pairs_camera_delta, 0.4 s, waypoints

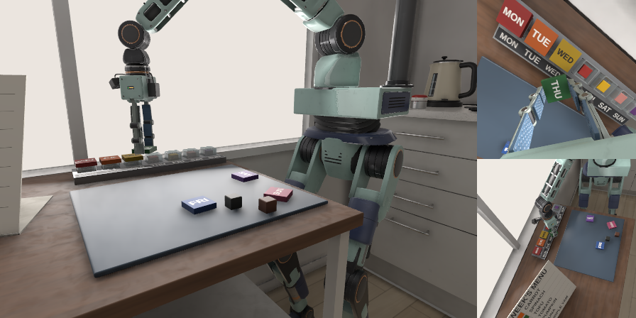R -262 -41 811, 1 97 23, 12 -23 97, 50. Base. Camera 235, 0 -97 -23

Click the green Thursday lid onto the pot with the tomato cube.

position x=+2 y=-12 z=+65 rotation rx=-0.2 ry=-33.9 rz=-7.8 grip=-10 | base forward=+0 left=+0 turn_left=+0.0
